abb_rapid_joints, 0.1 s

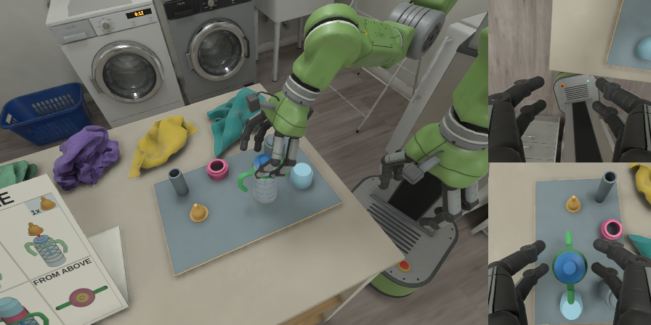R joints 2 -19 57 76 139 102 -105, 571 -253 151, 47 -17 -86, -34 -94 0, 63, tips 18 -39 147, 18 39 147, -18 39 146, -18 -39 147. L joints -27 -13 71 56 120 149 -136, 453 2 166, 0 -1 -100, -22 -98 1, 67, tips 18 42 147, 18 -41 147, -18 -41 147, -18 42 147. Torso joints 786. Base. Camera 802 7 563, -38 -51 -77, -75 66 -7
T_ROB_R: MoveAbsJ [1.8,-19.3,57.0,75.5,139.2,101.7,-105.0], vmax, fine, tool0;
T_ROB_R: g_MoveTo 62.7;
T_ROB_R: Set_thumb [18.4,-39.3,146.6];
T_ROB_R: Set_index [18.4,39.4,146.5];
T_ROB_R: Set_middle [-18.4,39.1,146.2];
T_ROB_R: Set_ring [-18.4,-38.9,146.6];
T_ROB_L: MoveAbsJ [-27.4,-13.2,71.1,55.6,120.0,148.6,-135.6], vmax, fine, tool0;
T_ROB_L: g_MoveTo 67.1;
T_ROB_L: Set_thumb [18.4,41.6,146.7];
T_ROB_L: Set_index [18.4,-41.5,146.6];
T_ROB_L: Set_middle [-18.4,-41.5,146.6];
T_ROB_L: Set_ring [-18.4,41.6,146.7];
Set_torso [785.8];
Set_base [0.0,0.0,0.0];

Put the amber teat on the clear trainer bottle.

T_ROB_R: MoveAbsJ [1.8,-15.9,57.8,73.1,137.0,103.9,-104.5], vmax, fine, tool0;
T_ROB_R: g_MoveTo 63.3;
T_ROB_R: Set_index [18.4,39.8,146.5];
T_ROB_R: Set_middle [-18.4,39.0,146.2];
T_ROB_R: Set_ring [-18.4,-39.1,146.6];
T_ROB_L: MoveAbsJ [-27.4,-13.1,71.0,55.5,120.0,148.6,-135.6], vmax, fine, tool0;
T_ROB_L: g_MoveTo 68.0;
T_ROB_L: Set_thumb [18.4,41.5,146.7];
T_ROB_L: Set_index [18.4,-41.7,146.6];
T_ROB_L: Set_middle [-18.4,-41.7,146.6];
T_ROB_L: Set_ring [-18.4,41.7,146.6];
Set_base [-0.1,0.1,0.0];
